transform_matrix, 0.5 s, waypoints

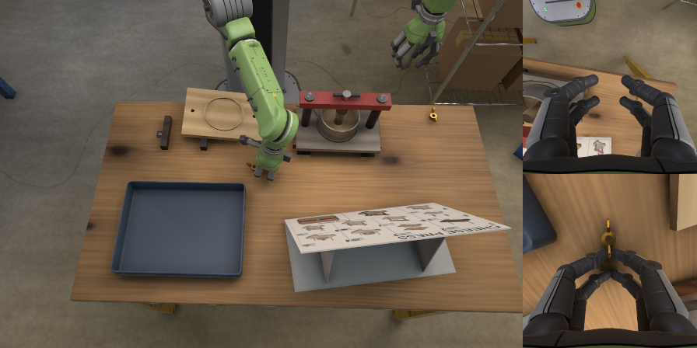R 627 -122 839, -5 -9 -99, -84 54 0, 3, tips 18 -10 147, 18 9 147, -18 8 146, -18 -6 147. L 461 330 989, 0 0 -100, 11 99 0, 32, tips 18 23 147, 18 -24 147, -18 -24 147, -18 24 147. Base. Camera 1070 -230 1790, -41 8 -91, 23 97 -2
right matrix: -0.540 -0.840 -0.053 0.627 -0.835 0.543 -0.088 -0.122 0.103 -0.003 -0.995 0.839; gripper: 0.003; thumb: 0.018 -0.010 0.147; index: 0.018 0.009 0.147; middle: -0.018 0.008 0.146; ring: -0.018 -0.006 0.147
left matrix: -0.994 0.111 0.000 0.461 0.111 0.994 -0.004 0.330 -0.001 -0.003 -1.000 0.989; gripper: 0.032; thumb: 0.018 0.023 0.147; index: 0.018 -0.024 0.147; middle: -0.018 -0.024 0.147; ring: -0.018 0.024 0.147
base: 0.000 0.000 0.000

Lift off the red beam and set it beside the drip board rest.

right matrix: -0.526 -0.849 -0.053 0.626 -0.845 0.528 -0.081 -0.119 0.097 0.002 -0.995 0.902; gripper: 0.042; thumb: 0.018 -0.031 0.146; index: 0.018 0.031 0.146; middle: -0.018 0.032 0.147; ring: -0.018 -0.031 0.146
left matrix: -0.994 0.111 0.000 0.461 0.111 0.994 -0.004 0.330 -0.001 -0.004 -1.000 0.989; middle: -0.018 -0.023 0.147
